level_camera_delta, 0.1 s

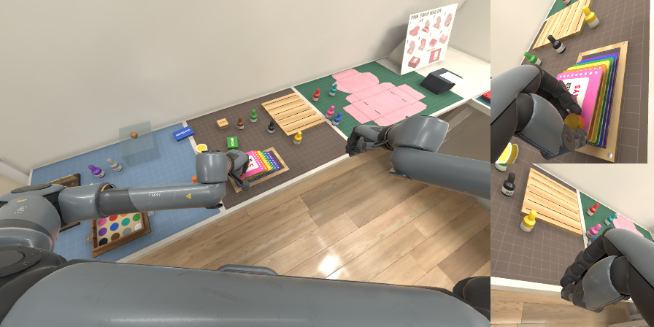R 353 486 377, -1 100 1, -2 -1 100, 0, tips 16 41 123, 24 52 125, 6 50 124, -13 41 61. L -20 558 334, 1 100 3, -42 3 -91, 19, tips 18 -30 123, 25 -65 124, 6 -66 124, -13 -40 60. Base. Head 4 56. Camera 640, 0 83 56, 100 0 0

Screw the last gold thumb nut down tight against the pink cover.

R500500501t501504499i500498499m500500499r500500499 L499501501499553499485t499491497i500506498m500505498r500499498
